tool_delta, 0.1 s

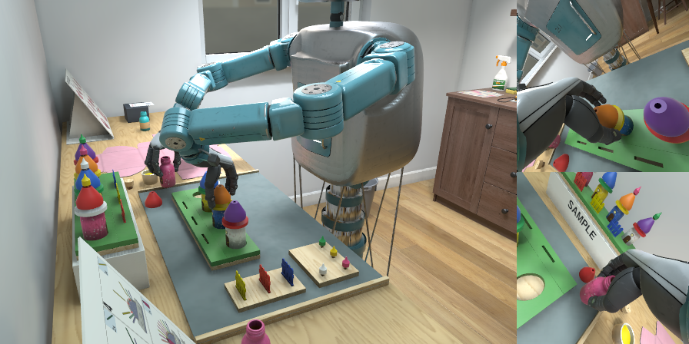R -269 426 1080, -1 100 0, -75 0 -66, 37, tips 15 19 124, 21 70 125, 4 71 125. L -92 410 866, 2 100 3, -51 4 -86, 60, tips 16 -9 125, 21 -84 126, 4 -84 126. Base. Camera 520, 0 37 93, 100 1 0

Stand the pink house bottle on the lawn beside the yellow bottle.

R529485494501500462485t502523495i499485496m500492497 L500500498500500500501t500500500i500500500m500501500
